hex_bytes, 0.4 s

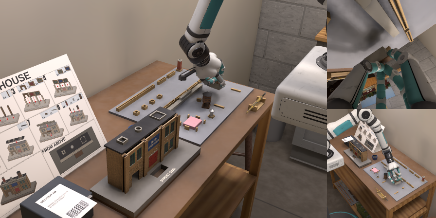R 225 619 1342, 45 71 54, 45 -70 55, 0, tips 0 -3 143, 33 -12 153, 6 6 145, -6 6 145, -33 -12 154. Base. Camera 690, 2 49 87, 100 -4 0

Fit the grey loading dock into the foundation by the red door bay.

7447FA7118088117C2FF0800800800800800800800800800800800800800800800800800800
